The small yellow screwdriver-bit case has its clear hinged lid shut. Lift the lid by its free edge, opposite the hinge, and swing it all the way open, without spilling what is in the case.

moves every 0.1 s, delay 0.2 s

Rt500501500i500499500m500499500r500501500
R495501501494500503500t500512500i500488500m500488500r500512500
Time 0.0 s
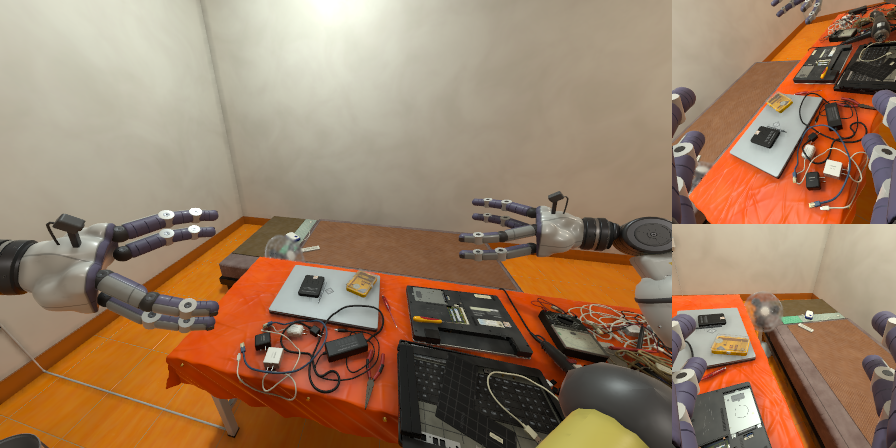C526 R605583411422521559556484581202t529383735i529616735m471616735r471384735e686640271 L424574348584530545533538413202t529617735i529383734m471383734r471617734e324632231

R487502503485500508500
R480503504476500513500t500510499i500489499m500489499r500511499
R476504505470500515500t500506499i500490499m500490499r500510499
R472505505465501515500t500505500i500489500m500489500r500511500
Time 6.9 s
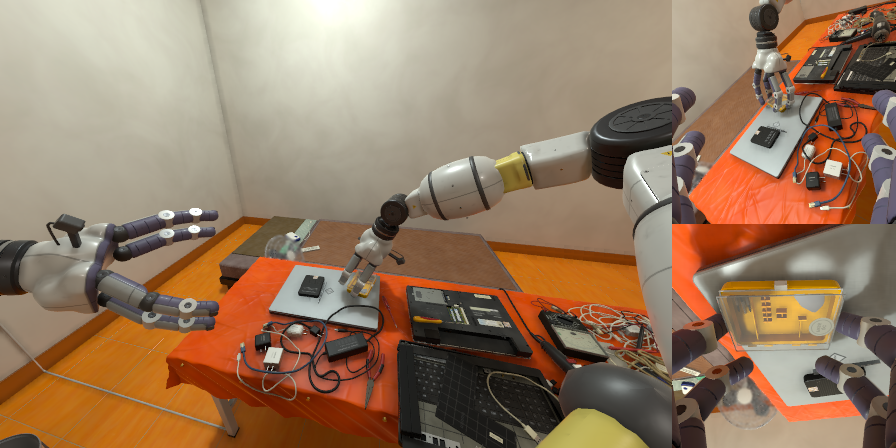C526 R513647425466593515458499409118t529426734i529570734m471548732r471452732e630517354 L424574348584530545533538413202t529617735i529383734m471383734r471617734e324632231

R499501494501486500500t500503500i500494500m500511501r500489501
R499501494500485500500t500502500i500496500m500508500r500492500
R499501494500484500500t500502500i500497500m500506500r500494500
R498501494500483500500t500502500i500498500m500505500r500495500e505518505
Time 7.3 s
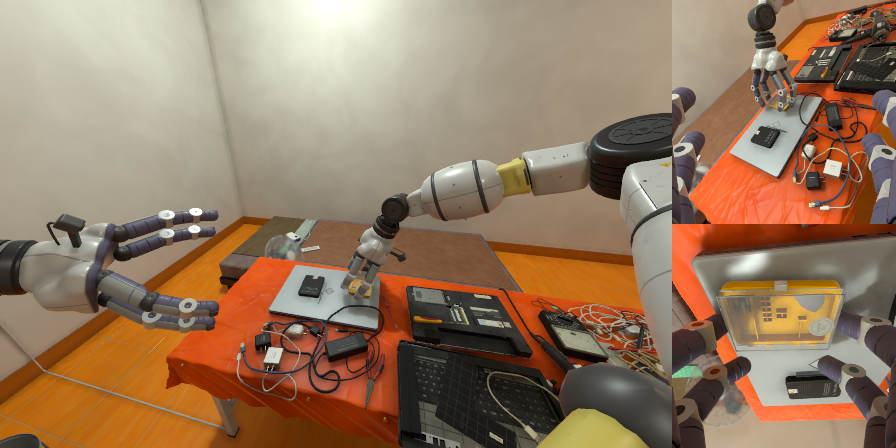C526 R512647423464593509477500403120t529425734i529570734m471559734r471441734e633523355 L424574348584530545533538413202t529617735i529383734m471383734r471617734e324632231

R499501493500484500500
R499501494500485500500t500504500i500495500m500499500r500501500
R499501494500484501500t500506500i500490500m500494500r500506500
R499501494500485501500t500507500i500488500m500492500r500508500
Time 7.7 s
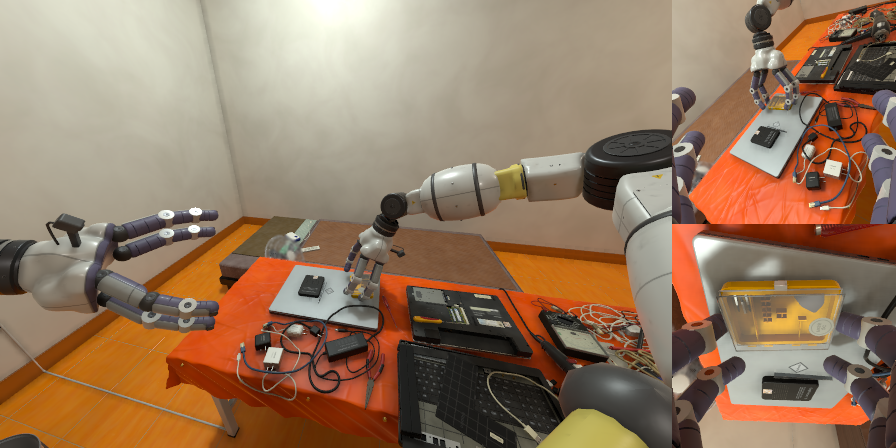C526 R512647419463593498504500400121t529425734i529571734m471564734r471436734e634528357 L424574348584530545533538413202t529617735i529383734m471383734r471617734e324632232

R500501495500486500500i500490500m500495500r500505500
R499501495501486500500t500505500i500493500m500501500r500499500
R499501495501487500500t500504500i500495500m500504500r500496500
R500501495500488500500t500503500i500497500m500505500r500494500
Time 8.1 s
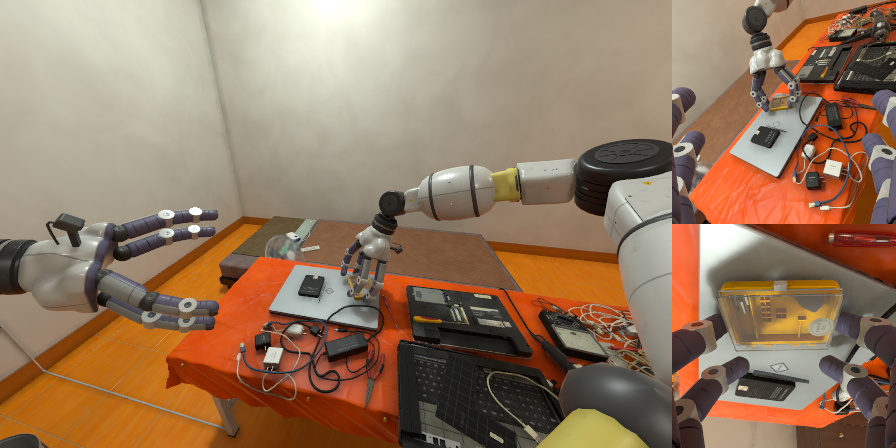C526 R511647416464593490526500403120t529425734i529570734m471558734r471442734e633532359 L424574348584530545533538413202t529617735i529383734m471383734r471617734e324632232

R500501496500489500500t500502500i500498500m500505500
R500501497500491500500t500501500i500498500r500496500
R500502497501493500500t500502500i500496500r500499500
Rt500505500i500493500m500497500r500503500
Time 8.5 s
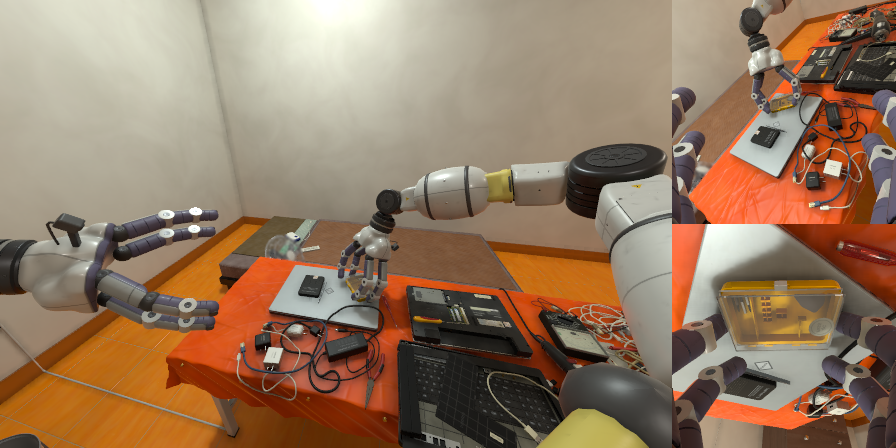C526 R511647414466593484541499409121t529425734i529571734m471564734r471436734e630534361 L424574348584530545533538413202t529617735i529383734m471383734r471617734e324632231

Rt500507500i500490500m500494500r500506500
Rm500494500r500506500
Rt500509500i500488500m500494500r500506500
Rt500506500i500492500m500498500r500502500
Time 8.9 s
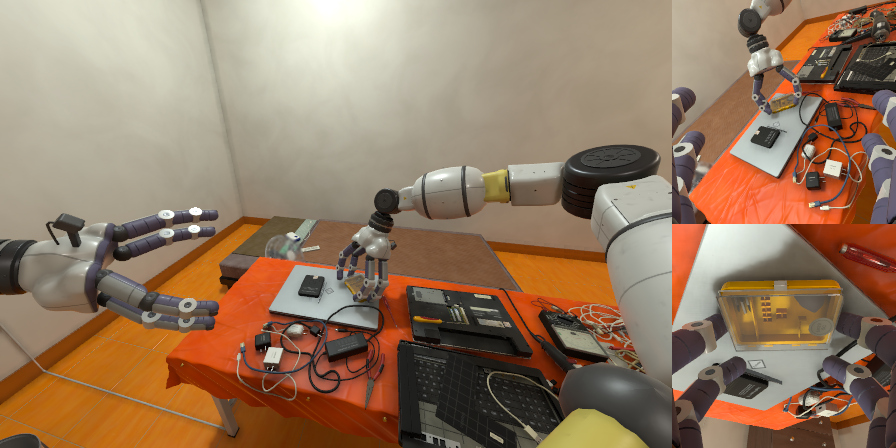C526 R511647414467593483544499410120t529425734i529570734m471560734r471441734e630534361 L424574348584530545533538413202t529617735i529383734m471383734r471617734e324632231

Rt500502500i500497500m500501500r500499500
Rt500498500i500501500m500504500r500496500
Rt500496500i500503500m500506500r500494500
Rt500495500i500506500m500507500r500493500
Rt500484500i500518500m500525500r500475500
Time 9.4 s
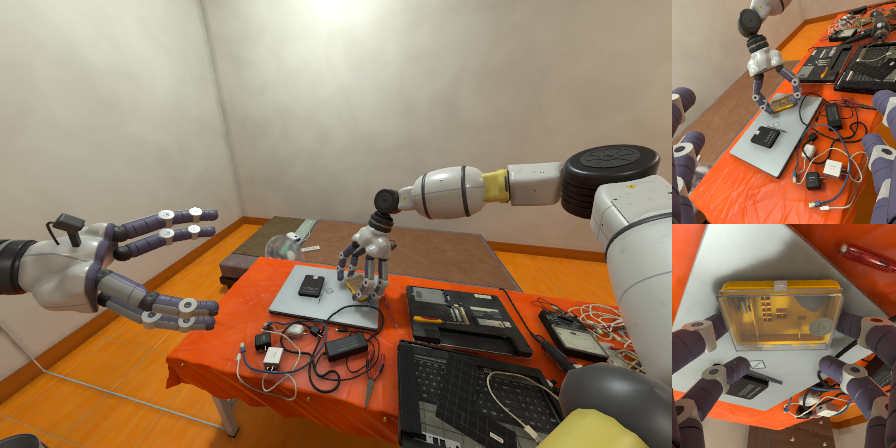C526 R511647414467593483544499410123t529423734i529571734m471561734r471440734e630534361 L424574348584530545533538413202t529617735i529383734m471383734r471617734e324632231

Rt500483500i500527500m500528500r500472500
Rt500492500i500526499m500522500r500478500
Ri500518499
hold
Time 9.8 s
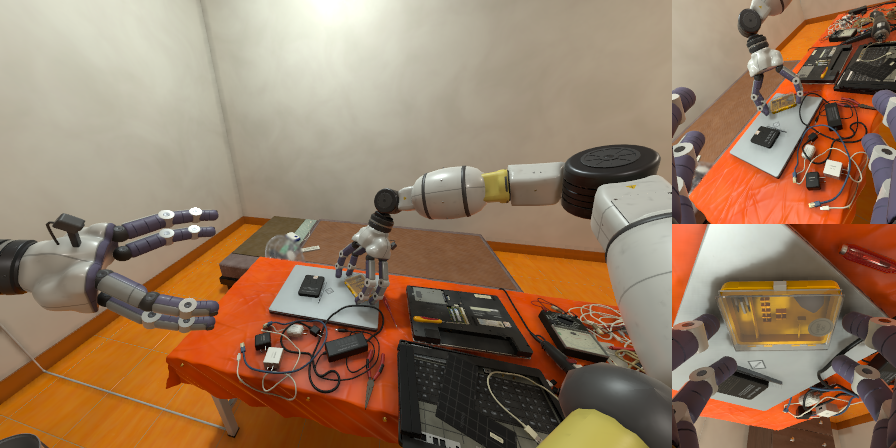C526 R511647414467593483544500410164t529407734i529596734m471588734r471412734e630534361 L424574348584530545533538413202t529617735i529383734m471383734r471617734e324632231

Ri500503500
Ri500498500
Ri500495501
R500498500
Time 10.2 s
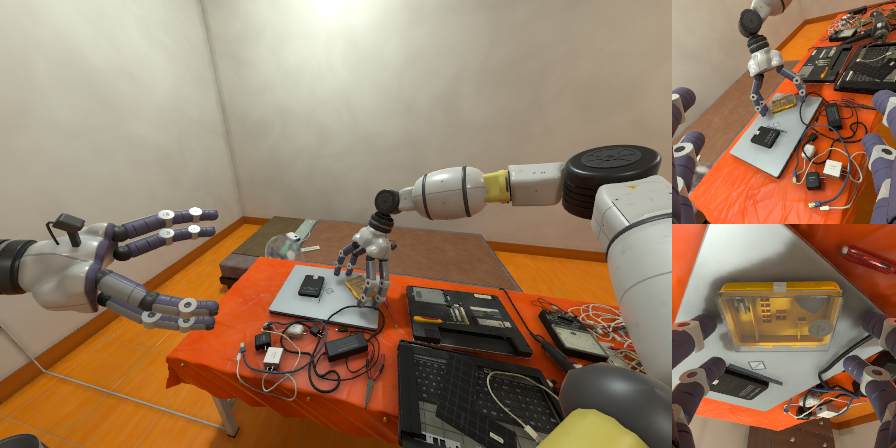C526 R511647414466593484544500410169t529409734i529603733m471590734r471410734e630534361 L424574348584530545533538413202t529617735i529383734m471383734r471617734e324632231

R500493500i500493501
R500484500i500494500
R501475500i500494500
R503466502i500498500m500498500r500502500
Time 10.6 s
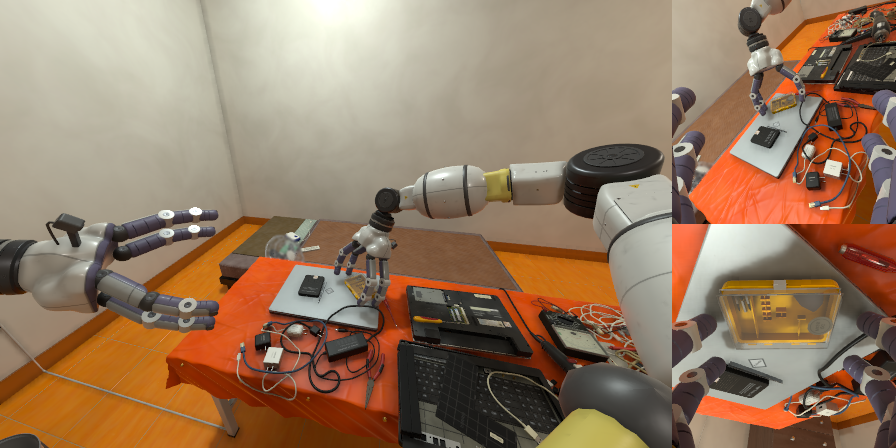C526 R511643414466593484543500410161t529409734i529595734m471590734r471410734e631532360 L424574348584530545533538413202t529617735i529383734m471383734r471617734e324632231

R506461504t500503501i500495502m500494501r500506501
R510463505t500501500i500498500m500501500r500499500
R513467507i500498500m500502500
R515477508
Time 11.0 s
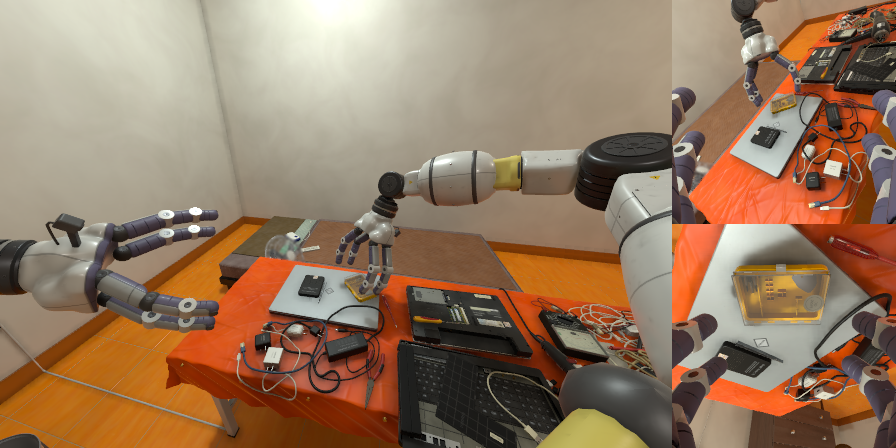C526 R515627415466593485543501410155t529410735i529591735m471588735r471412735e633526357 L424574348584530545533538413202t529617735i529383734m471383734r471617734e324632231

R515485508t500499500
R509494504
hold
hold
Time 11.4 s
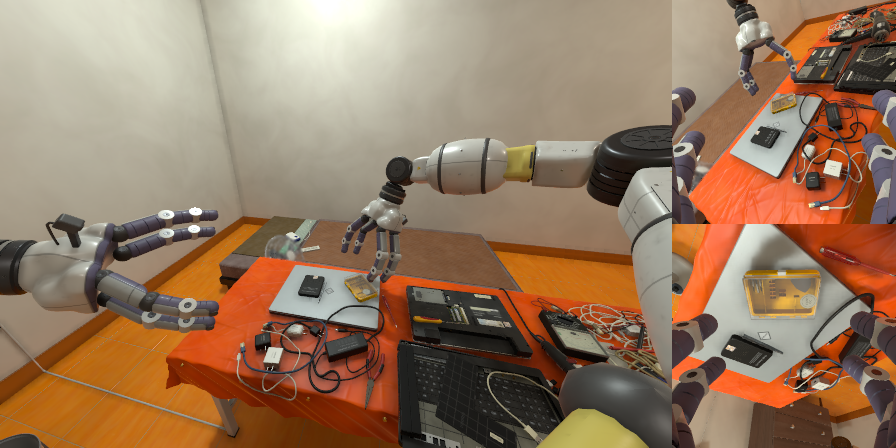C526 R519622418466593484544501410156t529409735i529591735m471590735r471409734e636525355 L424574348584530545533538413202t529617735i529383734m471383734r471617734e324632231

hold
hold
Rt500508503i500496502m500497502r500503502
Rt500544511i500479509m500474508r500527508
Rt500584508i500452514m500452514r500549514
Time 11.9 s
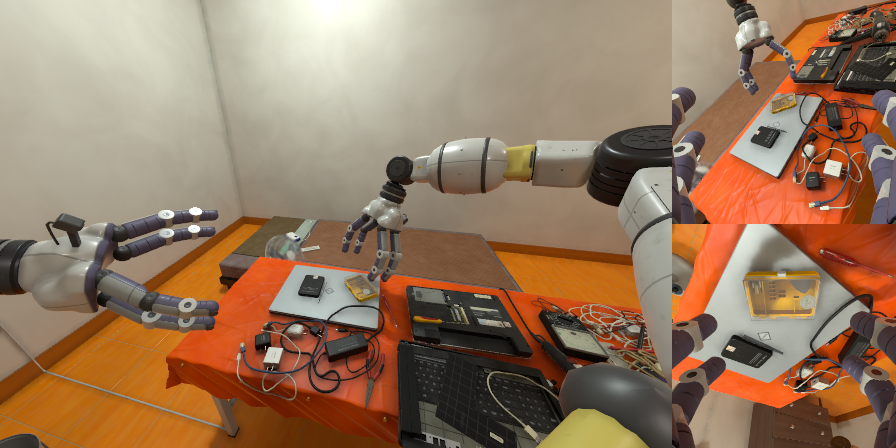C526 R519622418466593484544500410156t529409735i529591735m471590735r471409735e636525355 L424574348584530545533538413202t529617735i529383734m471383734r471617734e324632231

Rt500612489i500438512m500440512r500561512
Rt500608465i500450506m500454506r500546506
Rt500571465i500459497m500467500r500533500
Rt500541474i500474497
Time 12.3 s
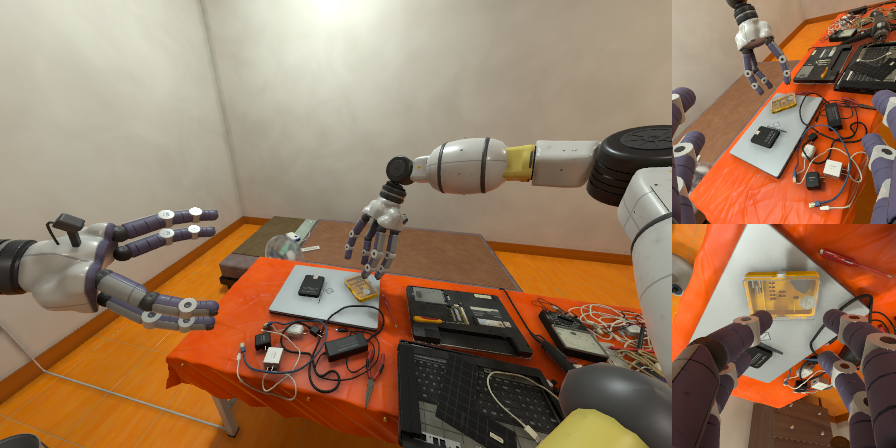C526 R519622418466593484544500410001t529514738i529541750m471540750r471460750e635525355 L424574348584530545533538413202t529617735i529383734m471383734r471617734e324632231

Rt498530478i500481498m500490498r500510498
Rt494511491i500463485m500480485r500520485
Rt482489499i500460460m500491462r500508461
Rt474469502i500468433m500503436r500496436
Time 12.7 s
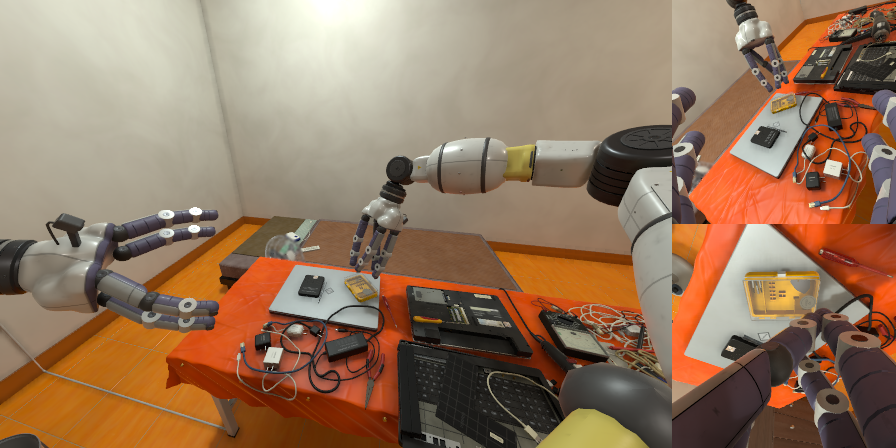C526 R519622418466593484544500410000t529535731i529551752m471515748r471486748e635525355 L424574348584530545533538413202t529617735i529383734m471383734r471617734e324632231

Rt477462506i500475431m500506442r500494442
Rt491480501i500486453m500507465r500494461
Rt496492499i500506491m500501484r500495487
Rt498499499i500503496m500504494r500496494
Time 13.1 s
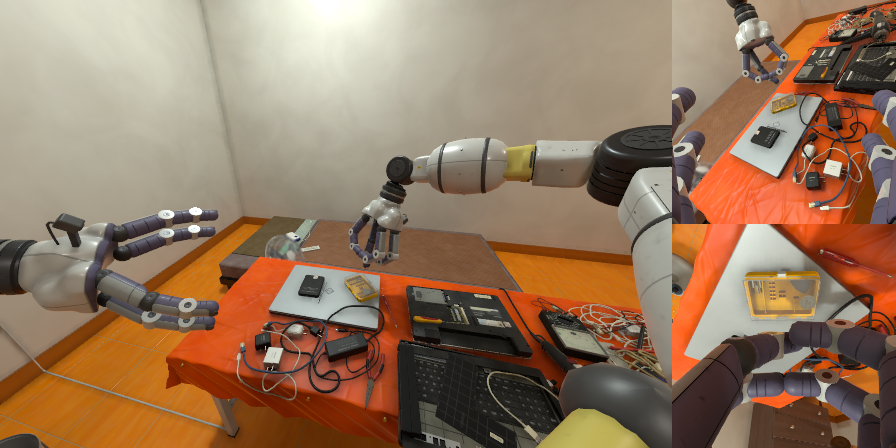C526 R519622418466593484544500410000t503501735i529517682m471513683r471487682e636525355 L424574348584530545533538413202t529617735i529383734m471383734r471617734e324632231

Ri500502496m500503496
Rt500501501 Le495494496
Ri500499498 Le486485490
Rt500501500 Le479477486
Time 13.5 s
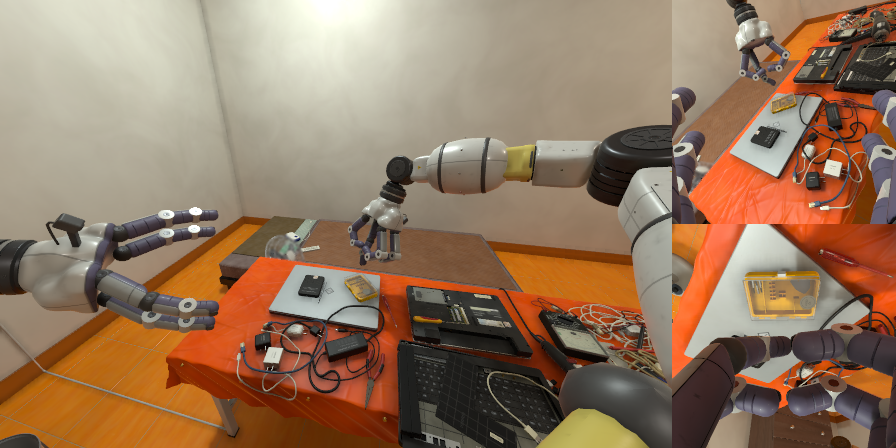C526 R519622418466593484544500410000t500498734i529519674m471518674r471482673e635525355 L424574348584530545533538413202t529617735i529383734m471383734r471617734e323631231

Le478475485
Le479474485
Rt500501501i500499499r500501500 Le481474486
Le482474486
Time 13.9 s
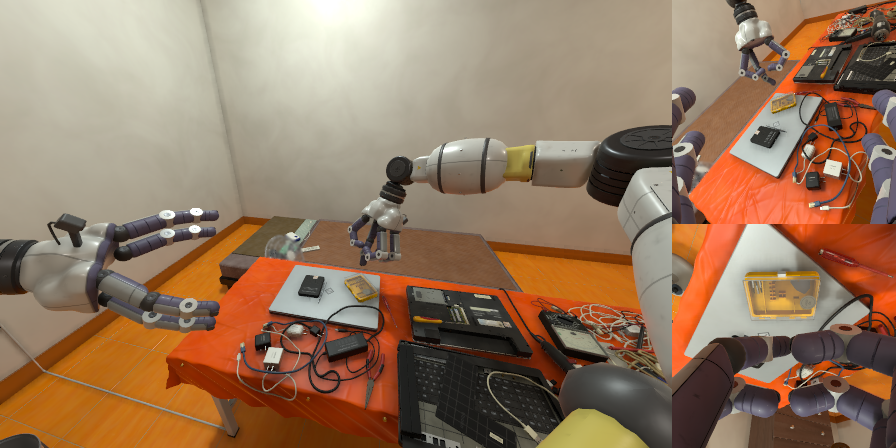C526 R519622418466593484544500410000t500499734i529519674m471518673r471482673e635525355 L424574348584530545533538413202t529617735i529383734m471383734r471617734e315621225

Le487480489
hold
hold
hold
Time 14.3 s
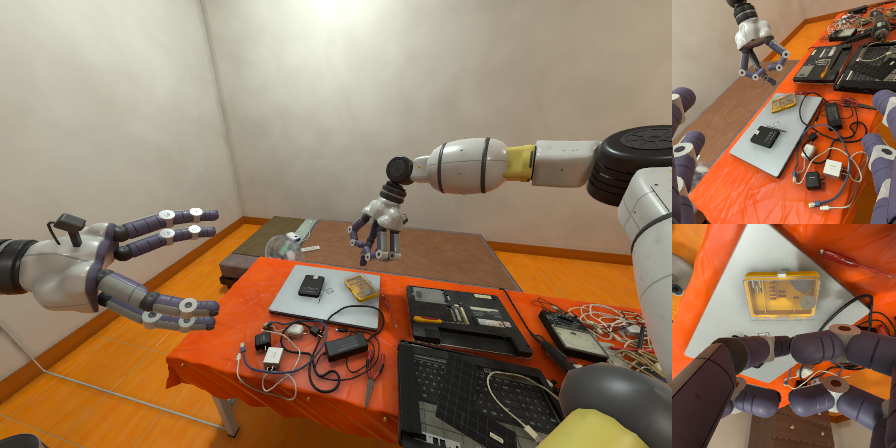C526 R519622418466593484544500410000t500500735i529518673m471518673r471483673e635525355 L424574348584530545533538413202t529617735i529383734m471383734r471617734e309613221

hold
hold
R504498501500509499500e507499496 L510502508492497496500t500492500i500509500m500509500r500491500
R508496503500518498500 L522504516483494492500t500488500i500512500m500512500r500488500
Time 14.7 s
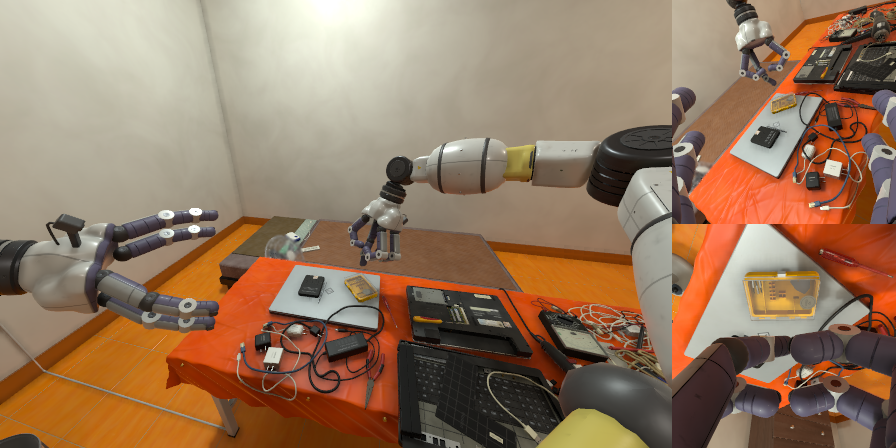C526 R519622418466593484544500410000t500500735i529518673m471518673r471483673e635525355 L424574348584530545533538413202t529617735i529383734m471383734r471617734e309613221

R511495504500526498500 L532505522477492488500t500489500i500511500m500511500r500489500
R512494504499530499500 L535507525473490487500t500492500i500511500m500511500r500489500
R513494505497533500500e521490482 L539510529469488485500t500494500i500511500m500511500r500489500
R516495506495536502500 L545511533465487484500t500495500i500511500m500511500r500489500
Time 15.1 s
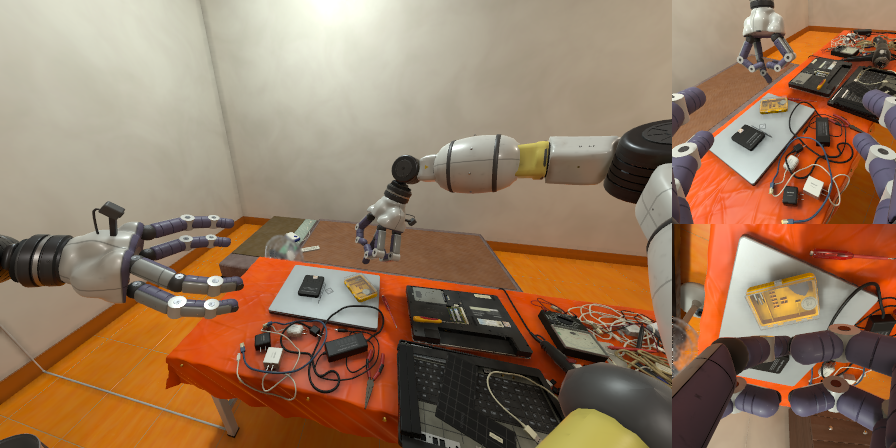C526 R523620420465594495511498401000t500500735i529518673m471518673r471483673e641520350 L435576356584531544545504411180t529603735i529398735m471398735r471602735e313610231

R517496506493536505500 L545513533464486484500t500494500i500510500m500510500r500490500
R516496507492537507500 L546515534462485484500t500493500i500504500m500504500r500496500e520479538
R517497507490535509500e526506484 L546516533463484486500t500492500i500504500m500504500r500496500e521477537
R516498507488533511500 L546519534461483486500t500502500
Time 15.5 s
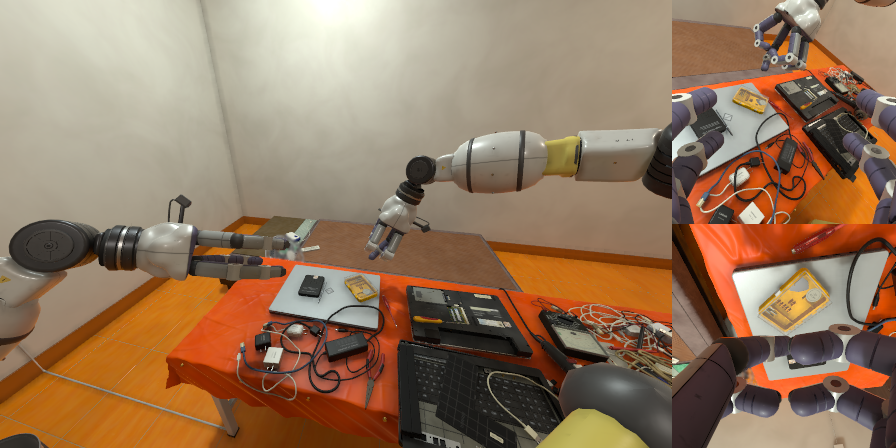C526 R530618424459591507453486413000t500500735i529518673m471518673r471483673e650518342 L456583371584535542554442440158t529593735i529410735m471410735r471590735e321604248

R518501508485530513500 L546522534461482487500t500495501i500516501m500516501r500484501
R518501508483528514500 L546523534461481487500t500496500i500501500m500501500r500499500
R518502509482526514500 L546524534461480489500i500503500m500503500r500497500
R517503508480523514500 L546527534460479489500i500493499m500493499r500507499
